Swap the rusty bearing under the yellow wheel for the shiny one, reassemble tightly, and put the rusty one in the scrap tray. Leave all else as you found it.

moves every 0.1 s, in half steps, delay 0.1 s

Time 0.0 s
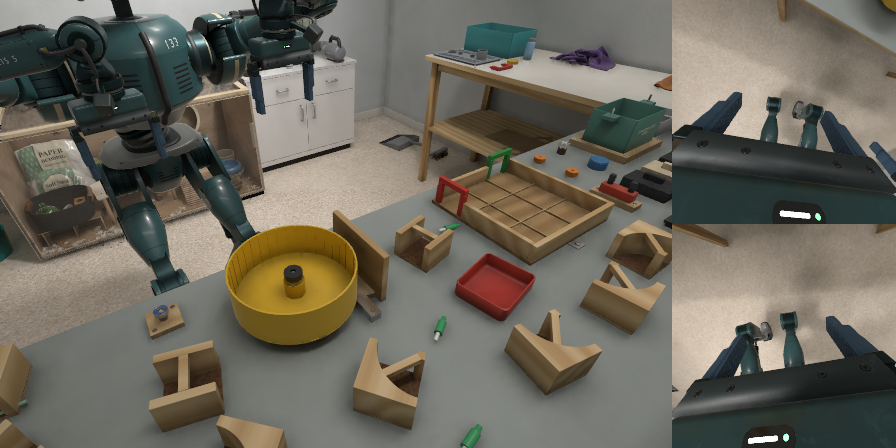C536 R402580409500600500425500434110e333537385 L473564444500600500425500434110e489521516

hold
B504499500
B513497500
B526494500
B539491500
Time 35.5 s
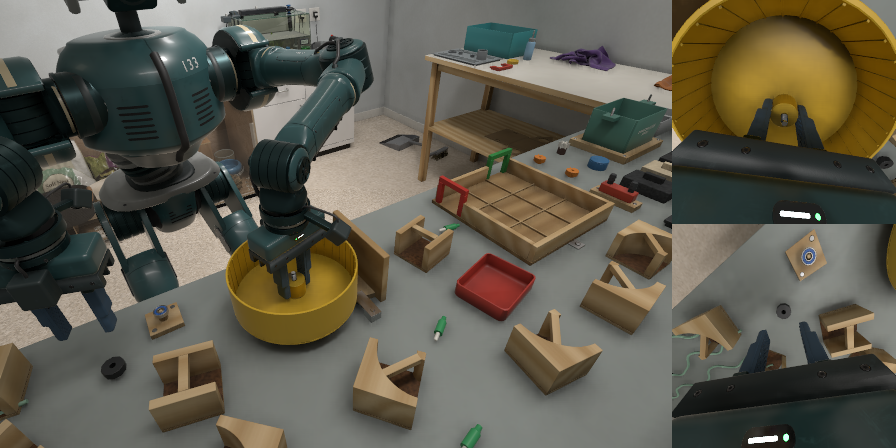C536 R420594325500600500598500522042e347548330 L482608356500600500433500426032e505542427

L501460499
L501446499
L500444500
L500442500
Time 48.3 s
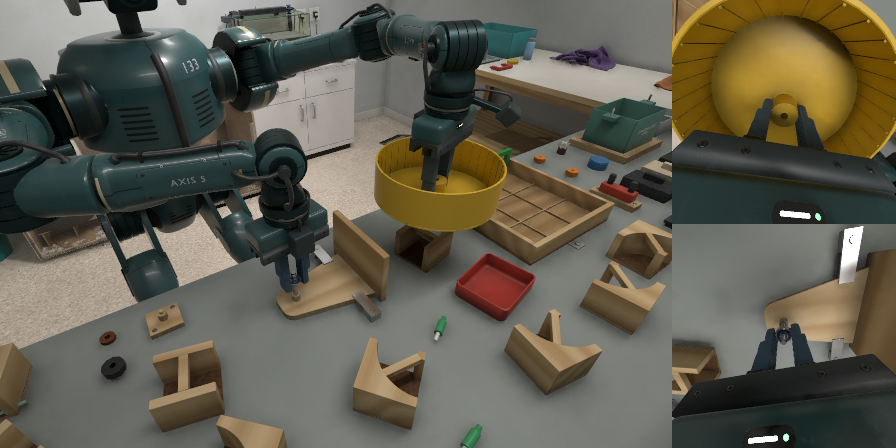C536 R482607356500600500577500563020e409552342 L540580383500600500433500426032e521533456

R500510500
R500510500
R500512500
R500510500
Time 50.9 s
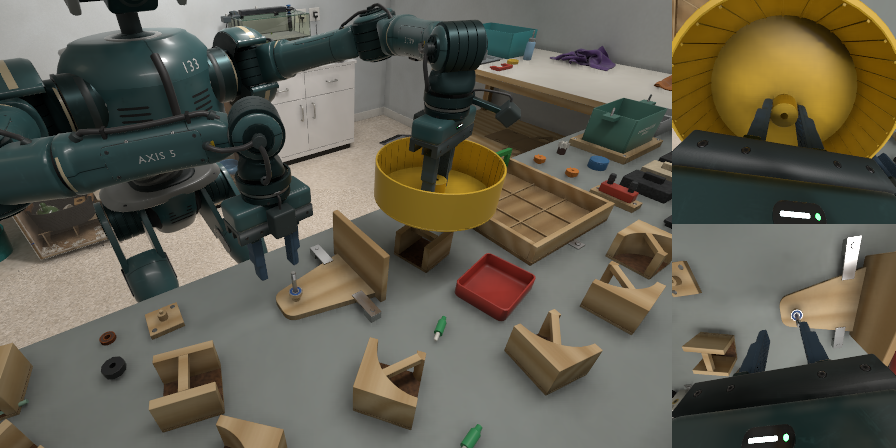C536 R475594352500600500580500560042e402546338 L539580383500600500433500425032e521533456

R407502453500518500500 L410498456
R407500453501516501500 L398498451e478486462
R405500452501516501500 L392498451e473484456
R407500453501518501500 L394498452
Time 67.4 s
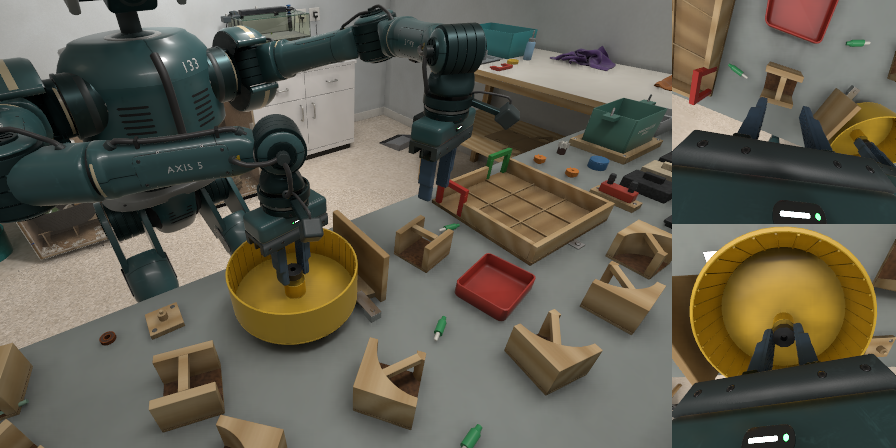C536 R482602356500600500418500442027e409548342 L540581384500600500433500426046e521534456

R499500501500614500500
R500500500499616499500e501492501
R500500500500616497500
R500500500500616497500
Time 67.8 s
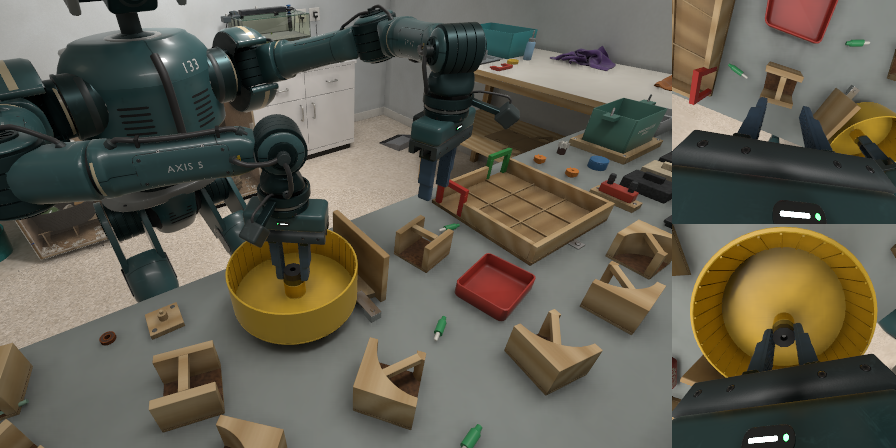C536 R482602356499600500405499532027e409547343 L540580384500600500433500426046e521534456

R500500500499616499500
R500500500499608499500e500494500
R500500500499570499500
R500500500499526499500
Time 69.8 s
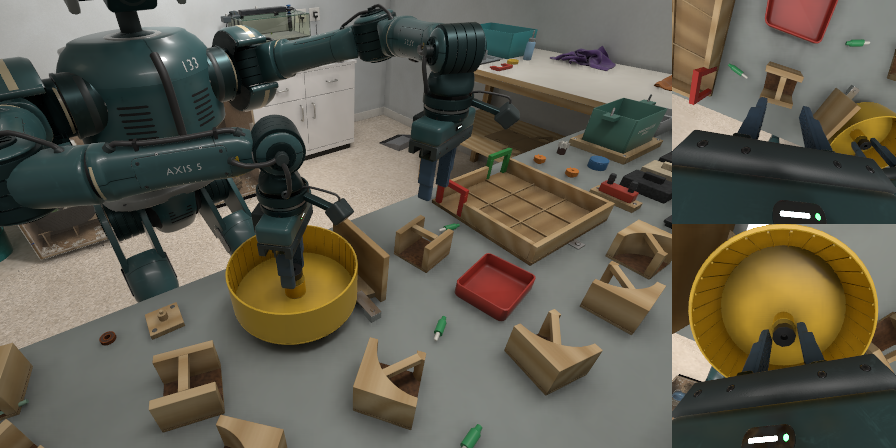C536 R482602356500600500500500400036e409549342 L540580384500600500433500426046e521534456

R500500500501384501500e500502500
R500500500501384501500
R500500500500384500500
R501500501499384501500e499496501
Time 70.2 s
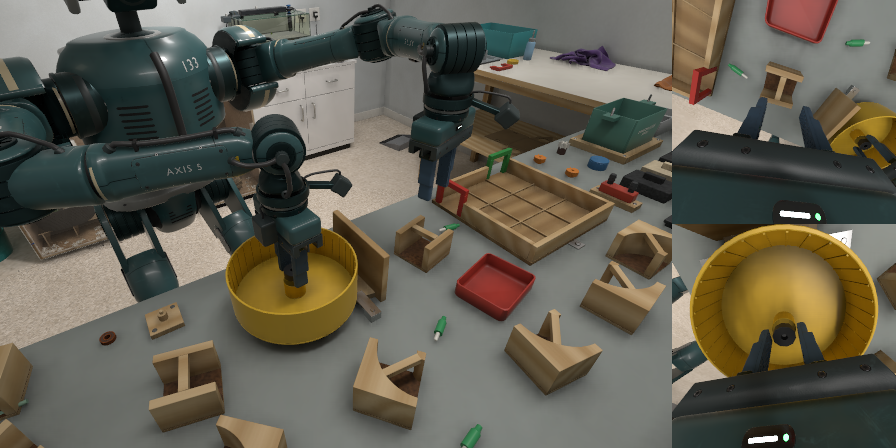C536 R482602356500600500567500426036e409549342 L540580384500600500433500426046e521534456

R500500500499386501500
R500500500500400500486
R500500500500478500500
R500500500500562500500
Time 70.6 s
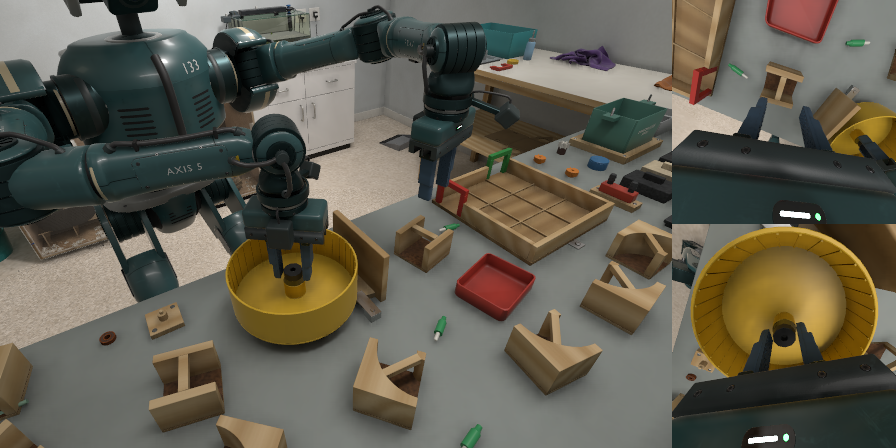C536 R482602356500600500599500484028e409550342 L540580384500600500433500426046e521534456

R500500500500606500500e501492501
R500500500500614500500
R499500499500616500493 L500500500
R499500499500616497500
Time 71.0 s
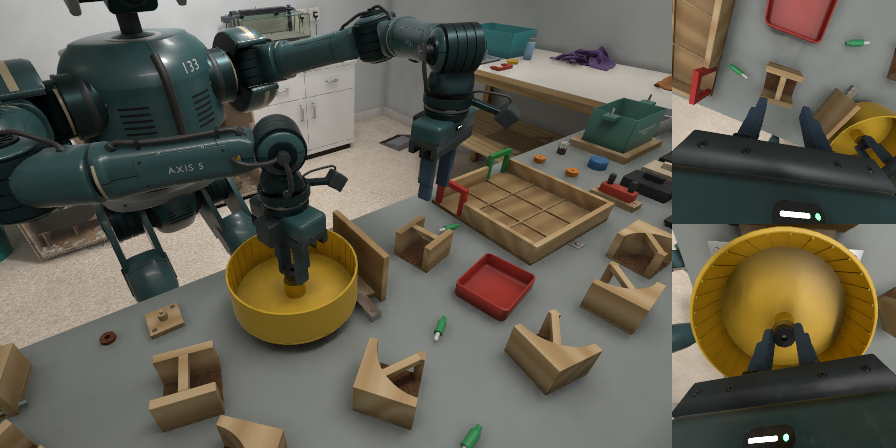C536 R482602356500600500566500425028e409549342 L540580384500600500433500426046e521534456

R499500499499616499504e500494500
R500500500500616500500
R499500501499614499500
R499500501499614499500
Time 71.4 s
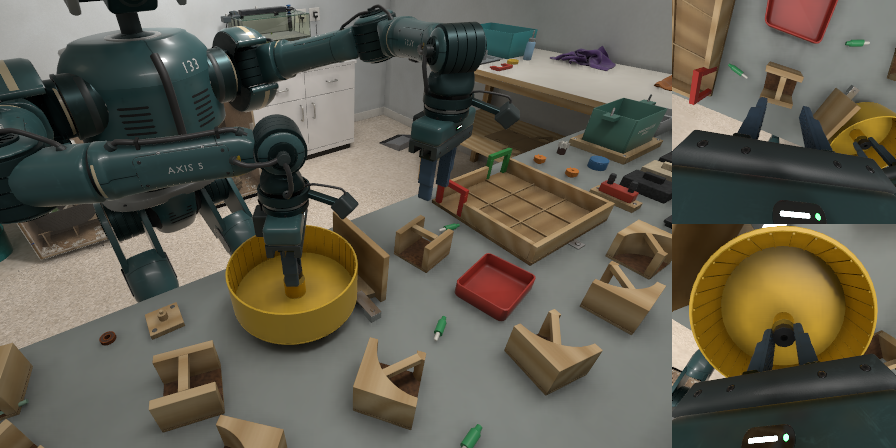C536 R482602356500600500488500401027e409549342 L540580383500600500433500426046e521534456

R499500501500616497500e499494499
R499500501500616497500
R499500501500614500500
R499500501500616500500
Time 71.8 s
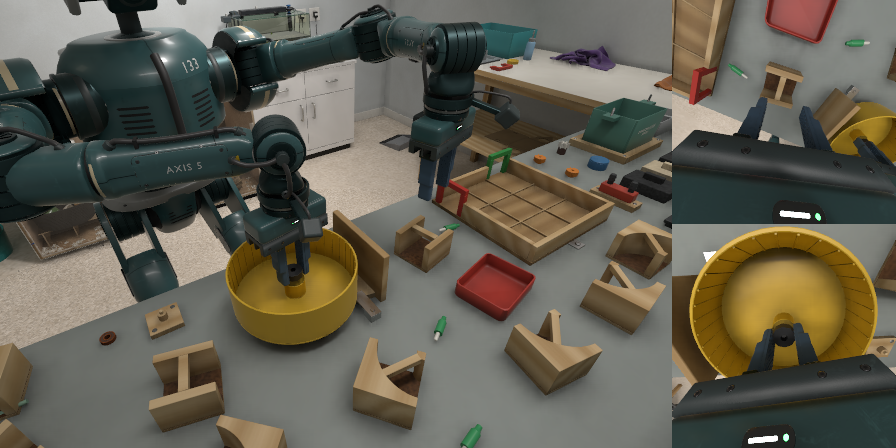C536 R482602356500600500419500442027e409548342 L540580383500600500433500426046e521534456

R499500501501616499500e500492500
R499500501501616499500
R499500501500616500500
R500500500500614497500
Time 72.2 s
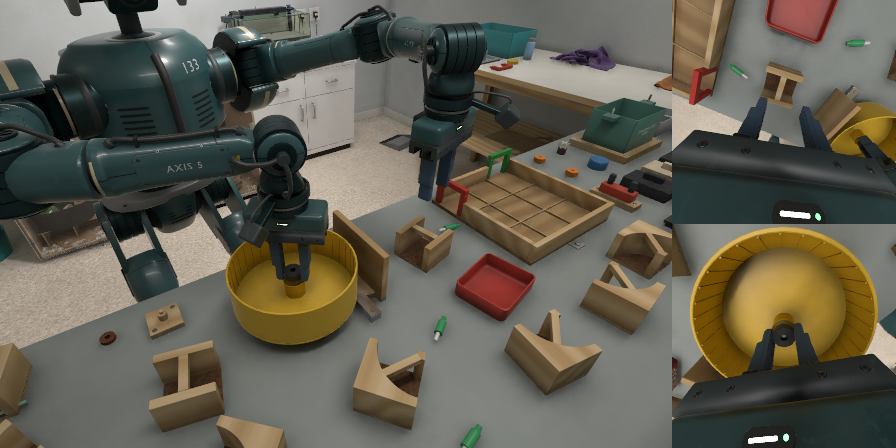C536 R482602356499600500405499532027e409548343 L540580384500600500433500426046e521534456

R501500501500616497500
R500500500499608499500e501490501
R500500500499570499500
hold
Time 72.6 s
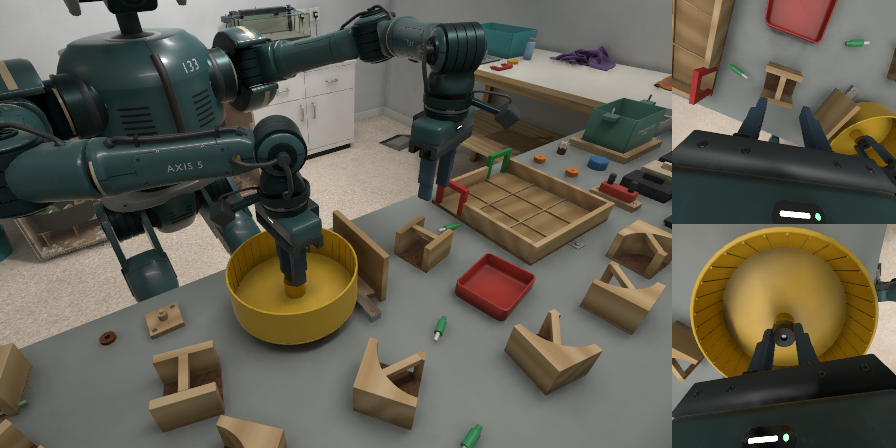C536 R482602356499600500448499586027e409547343 L540580383500600500433500426046e521534456

hold
hold
R500500500500454500510
R500500500500408500509
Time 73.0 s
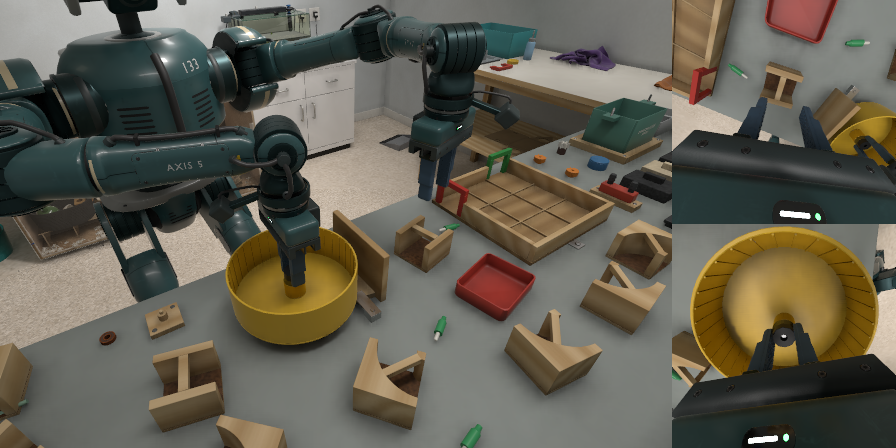C536 R482602356499600500448499585027e409547343 L540580383500600500433500426046e521534456

R501500501500386500500
R500500500500386500500e499502499
R500500500500386500500
R500500500500384500500
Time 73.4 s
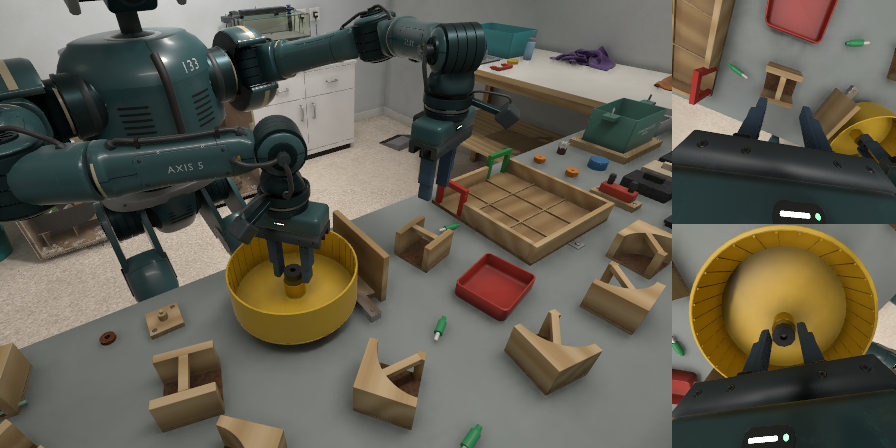C536 R482602356500600500401500510036e409548342 L540580383500600500433500426046e521534456

R500500500500384500500e499502499
R500500500499384501500
R500500500499386501500
R500502500500384503500e501502501
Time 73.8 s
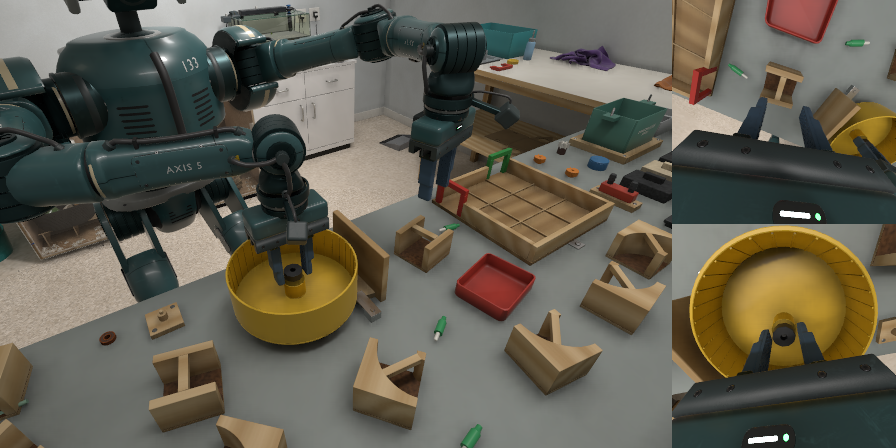C536 R482602356500600500419500441036e409548342 L540580384500600500433500426046e521534456

R499500499500386503500
R500498500500384500500
R500500500500384500500e499500499
R500502500500386503500
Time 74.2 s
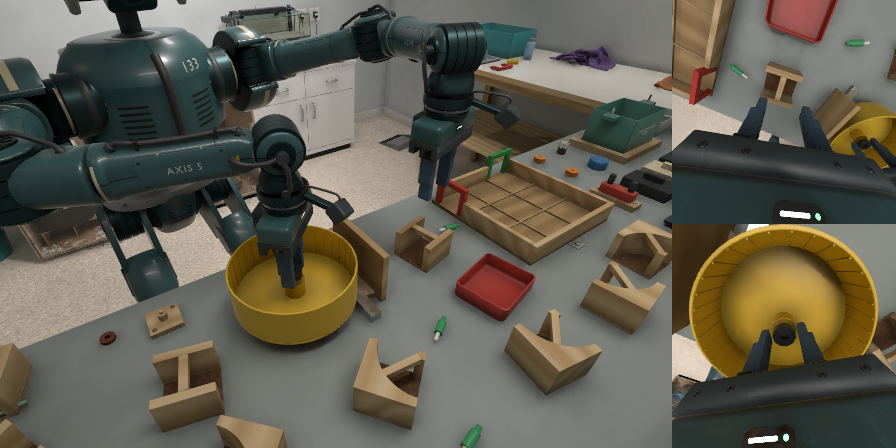C536 R482602356500600500501500400036e409549342 L540580384500600500433500426046e521534456

R500500500500386503500
R501500501500384500500e500498500
R501500499500386500500
R500498500500384500500
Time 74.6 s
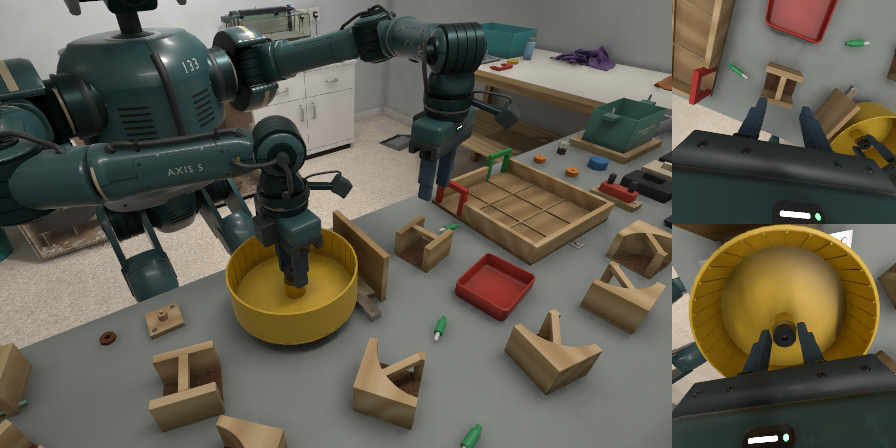C536 R482602356500600500574500433036e409549342 L540580384500600500433500426046e521534456

R500500500500384503500
R500500500500398500486
R500500500500476500500e500494500
R500500500500562500500
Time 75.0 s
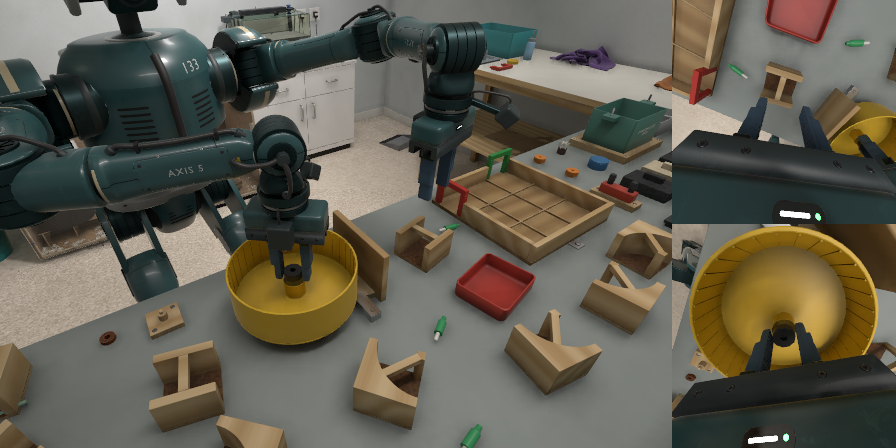C536 R482602356500600500599500485029e409550342 L540580383500600500433500426046e521534456

R500500500500606500500
R500500500499614499500
R500500500499614499492e500498500
R500500500500616500500
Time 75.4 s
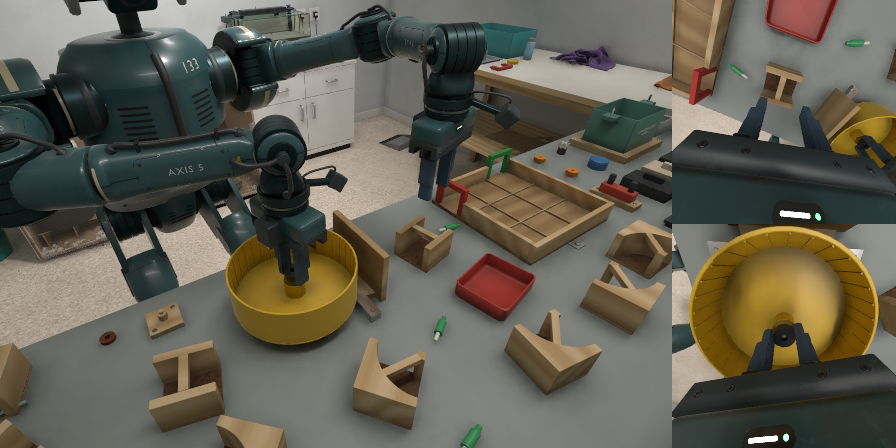C536 R482602356500600500567500425028e409550342 L540580383500600500433500426046e521534456

R500500500500618497500e500492500
R499500501500614497500
R499500501500616497500
R499500501500616500500
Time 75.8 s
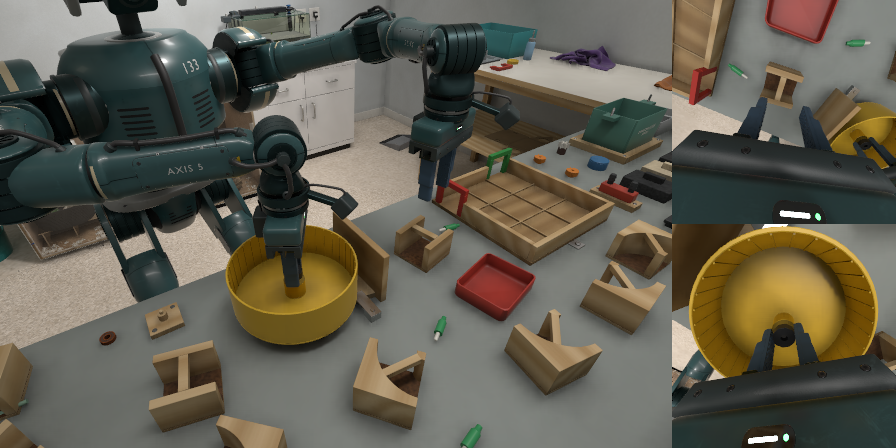C536 R482602356500600500478500402028e409549342 L540580383500600500433500426046e521534456

R499500501500614500500e501492501
R499500501500614500500
R499500501500614500500
R499500501500616500500
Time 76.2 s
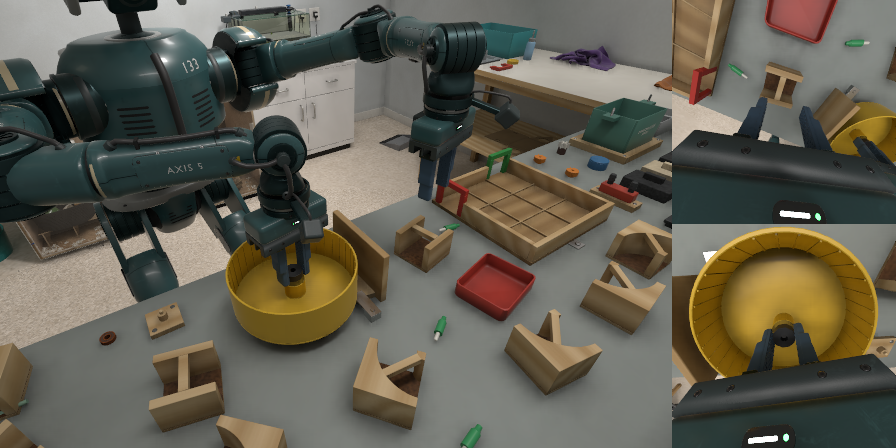C536 R482602356500600500419500442028e409548342 L540580383500600500433500426046e521534456

R499500501499616499500e500496500
R499500501499614499500
R500500503501614499500
R500500503501614499500e500498500
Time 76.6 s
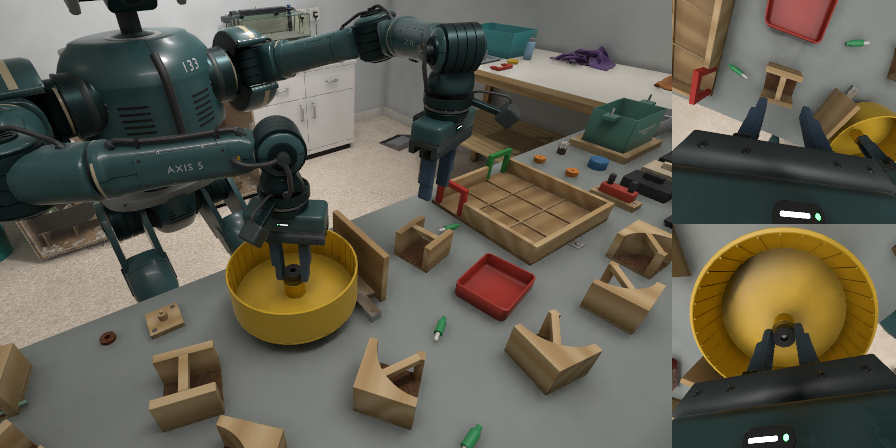C536 R482602356500600500402500522028e409548342 L540580383500600500433500426046e521534456

R500500503500614497500
R501500501500608497500
R501500501500570497500e500492500
hold
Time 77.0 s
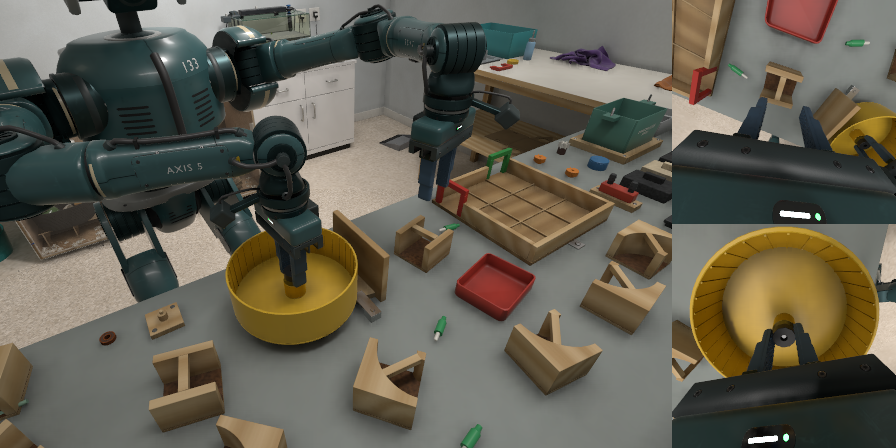C536 R482602356500600500446500584028e409548342 L540580383500600500433500426046e521534456

R501500501500504500500
hold
hold
R501500501500454500510
R501500501500406500508
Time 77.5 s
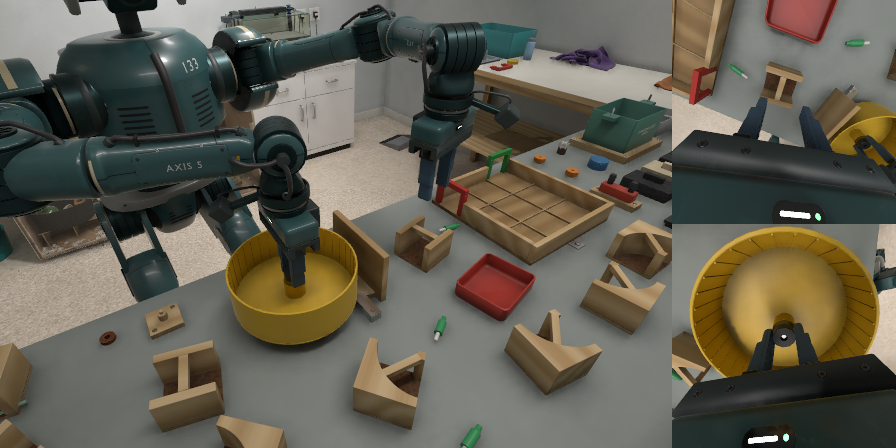C536 R482602356500600500450500587028e409547343 L540580383500600500433500426046e521534456

R501500501500386500500
R499500499500384500500e499500499
R499500499500384500500
R500500500499384501500
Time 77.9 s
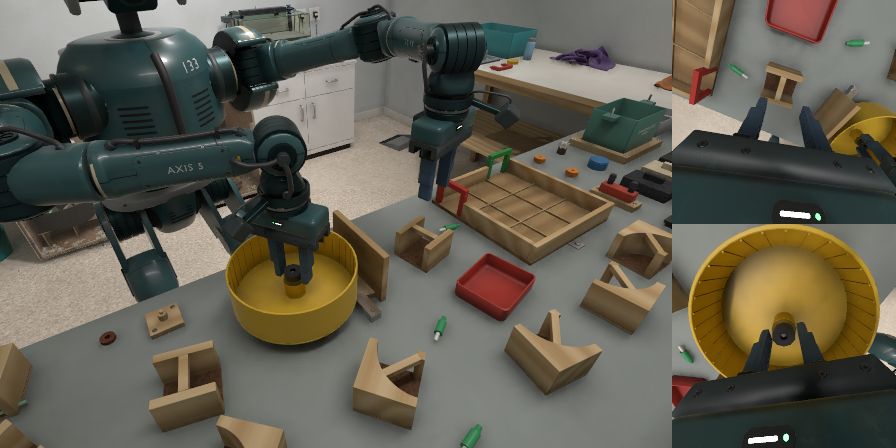C536 R482602356500600500405500531036e409548342 L540580384500600500433500426046e521534456

R500500500500384503500
R500500500500384503500e501498501
R500500500500386500500
R500500500500384500500
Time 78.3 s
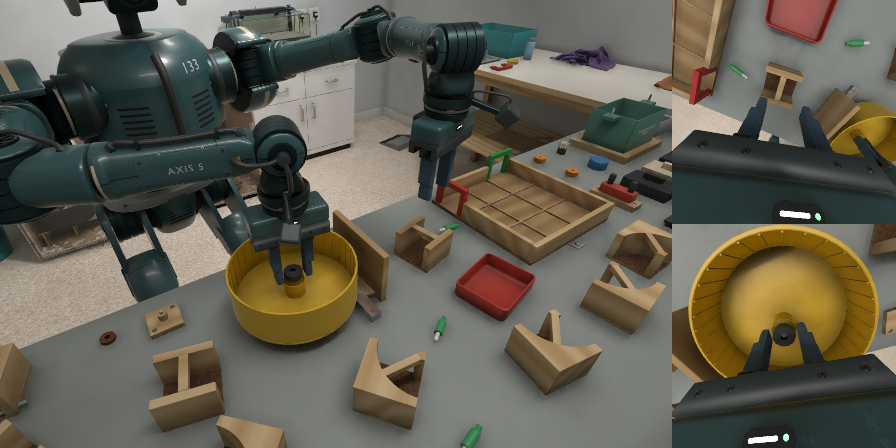C536 R482602356500600500419500441036e409548342 L540580383500600500433500426046e521534456

R500500500500384503500
R500500500500386503500e501502501
R500500500500386500500
R500500500500384500500e499500499
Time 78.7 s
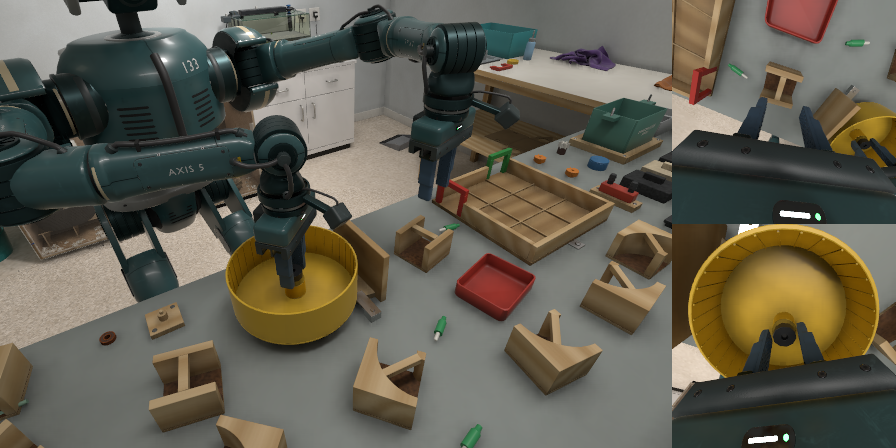C536 R482602356500600500490500401036e409549342 L540580384500600500433500426046e521534456

R500502500500384500500
R500500500499386501500
R500500500499386501500e501496501
R500500500499398501486
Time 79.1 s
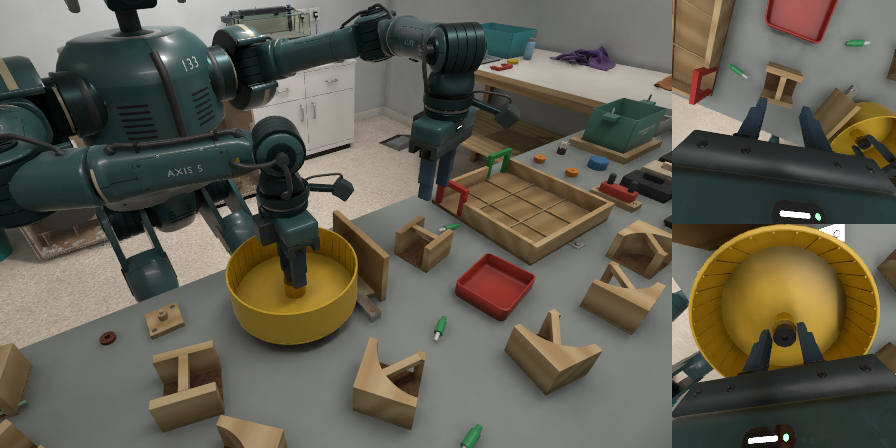C536 R482602356500600500558500419036e409550342 L540580384500600500433500426046e521534456

R500498500500478500500
R500500500501562499500
R500500500501606499500e500496500
R500500500501618499500
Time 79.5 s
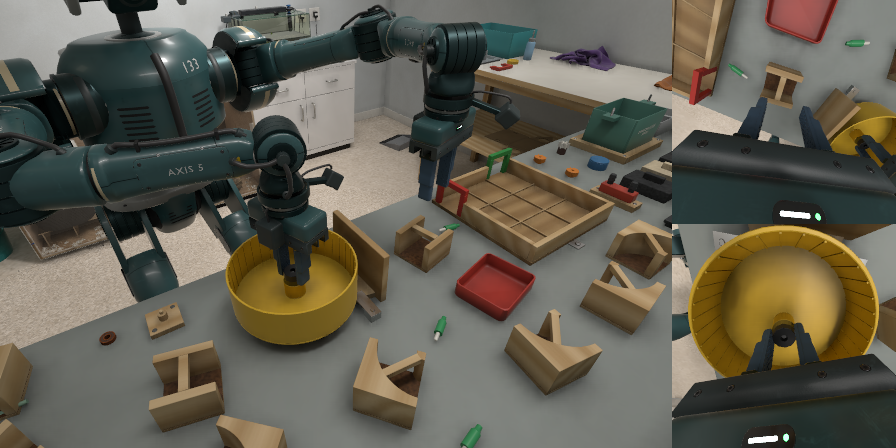C536 R482602356500600500574500433029e409550342 L540580383500600500433500426046e521534456

R500500500500616500500
R499500501500616500490
R499500501501614499500e499498499
R499500501501616499500
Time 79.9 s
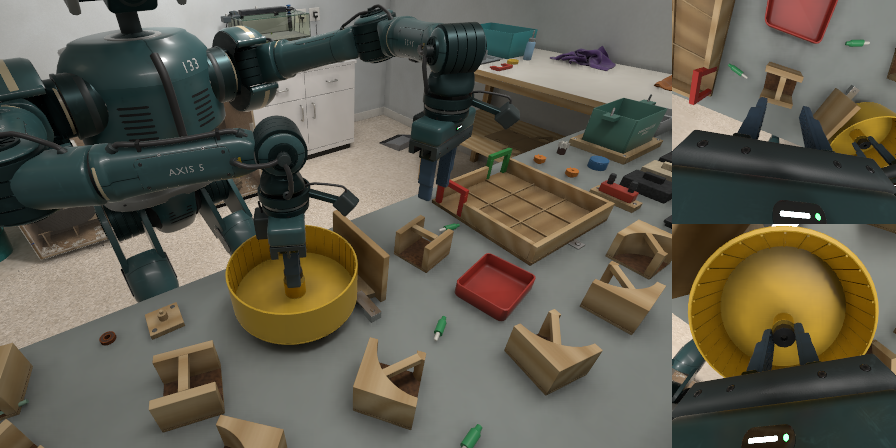C536 R482602356500600500488500401029e409549342 L540580383500600500433500426046e521534456

R499500501499614499500
R499500501500614500500e501494501
R499500501501616499500
R499500501500616497500
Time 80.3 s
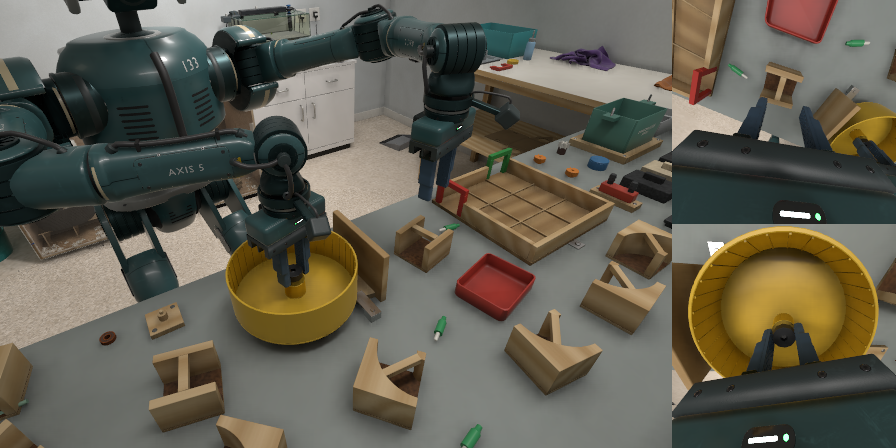C536 R482602356500600500425500434029e409549342 L540580383500600500433500426046e521534456

R499500501500616497500e499496499
R500500503501614499500
R500500503501614499500
R500500503500616497500e499496499
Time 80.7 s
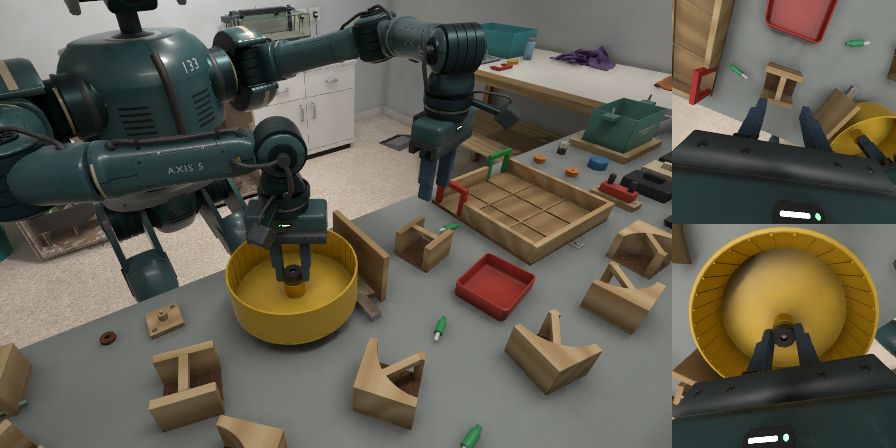C536 R482602356499600500402499521029e409548343 L540580383500600500433500426046e521534456

R500500503500616497500
R501500501500608497500
R501500501499570499500
R501500501499528499500
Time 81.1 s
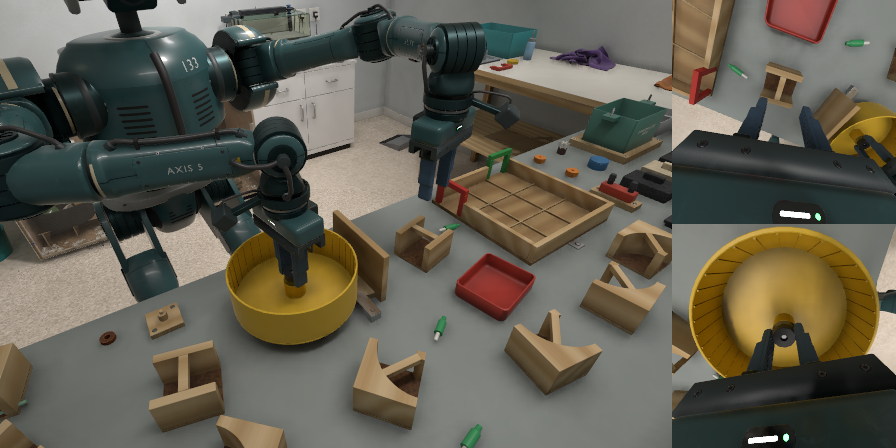C536 R482602356499600501446499584029e409548342 L540580383500600500433500426046e521534456

hold
hold
R501500501499452499510e500496500
R501500501499406499507
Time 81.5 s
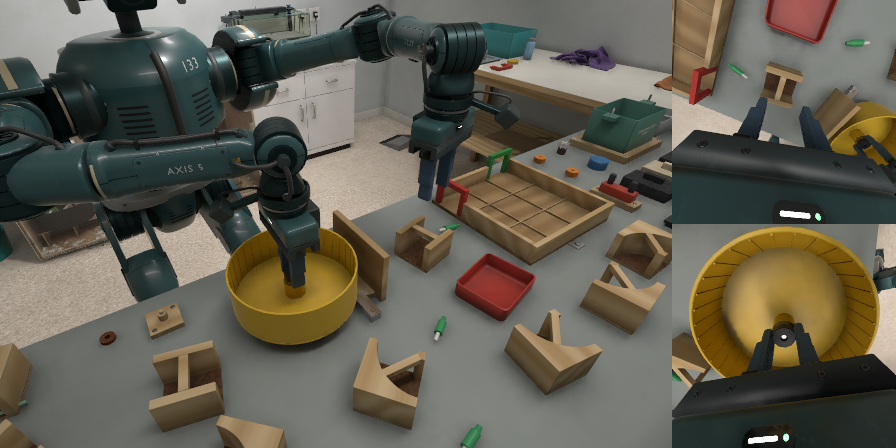C536 R482602356499600501451499587029e409548342 L540580383500600500433500426046e521534456

R501500501500384500500
R499500499500384500500e499500499
R499500499500384500500
R500500500500384500500
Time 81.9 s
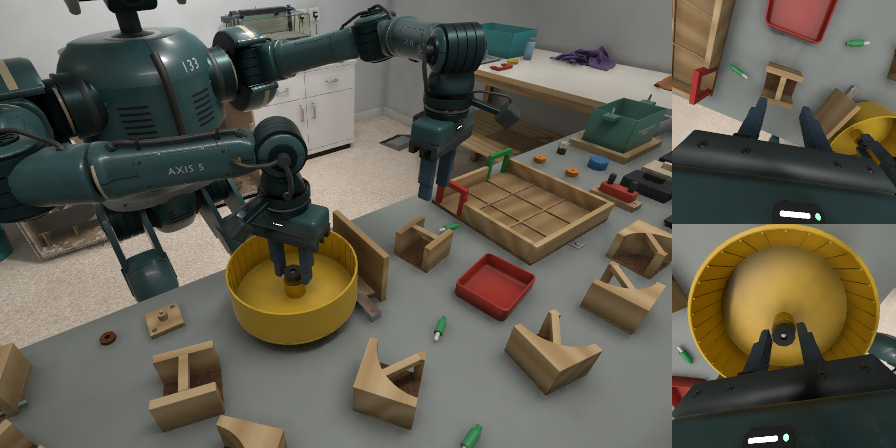C536 R482602356500600500402500520036e409548342 L540580384500600500433500426046e521534456

R501500499499386501500e501498501
R500500500499386501500
R500498500499384501500
R500500500501384501500
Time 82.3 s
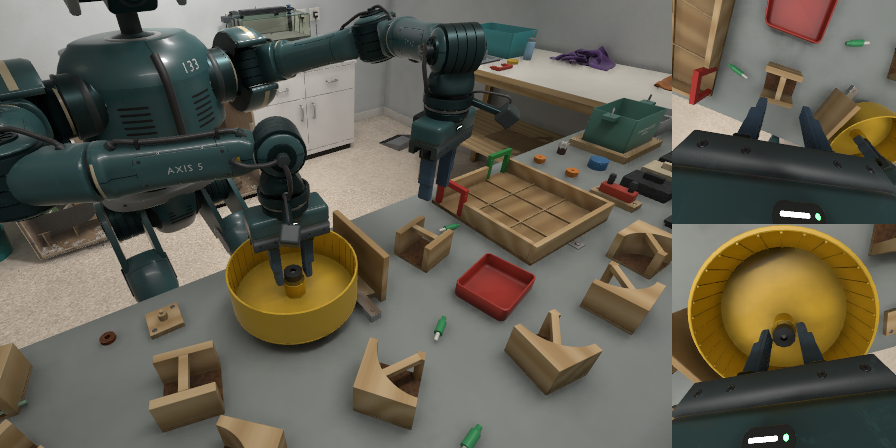C536 R482602356500600500413500450036e409548342 L540580384500600500433500426046e521534456

R500500500501384501500e500498500
R500502500499384501500
R500500500499386501500
R500500500500384503500
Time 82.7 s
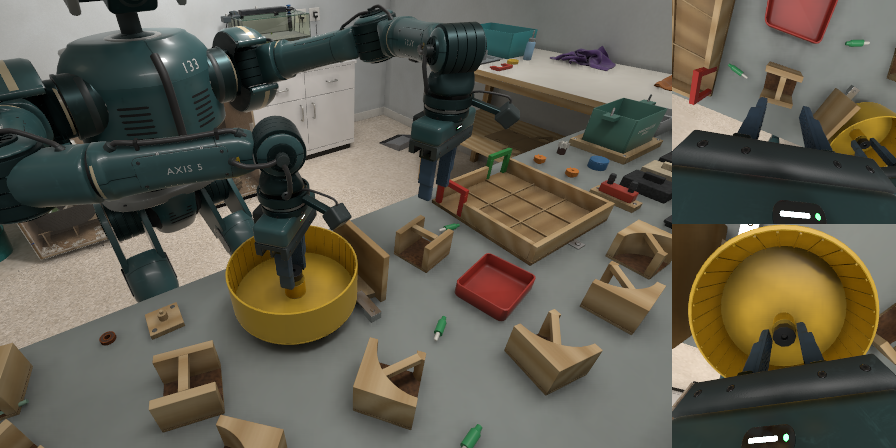C536 R482602356500600500490500401036e409549342 L540580383500600500433500426046e521534456

R500500500501384501500e500500500
R500500500500386500500
R500500500500384500500
R500500500499384501500
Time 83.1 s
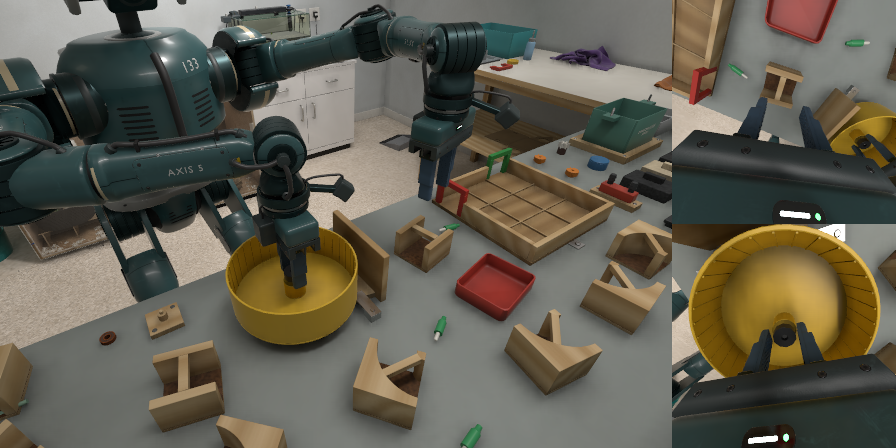C536 R482602356500600500567500426036e409550342 L540580384500600500433500426046e521534456

R500500500500386500500e499500499
R500500500500386500500
R500500500499384501500
R500500500499384501500e501496501
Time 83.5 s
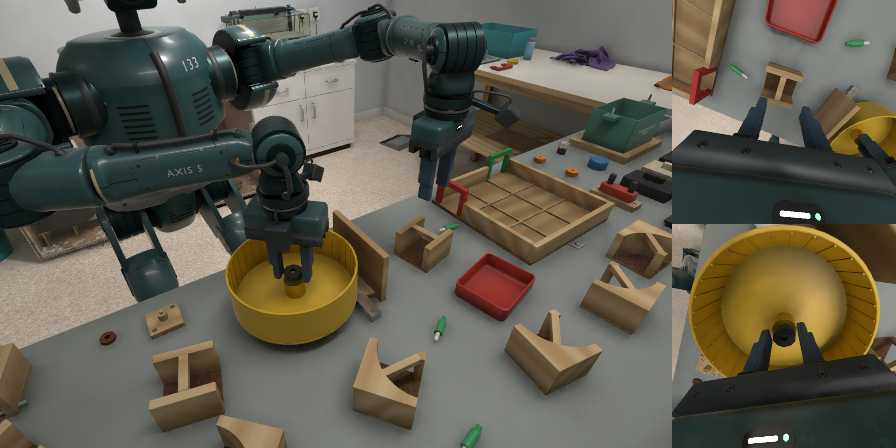C536 R482602356500600500599500490036e409550342 L540580384500600500433500426046e521533456

R500500500501386501500
R500500500501384501500
R500500500500384500500
R500500500500400500483e500496500
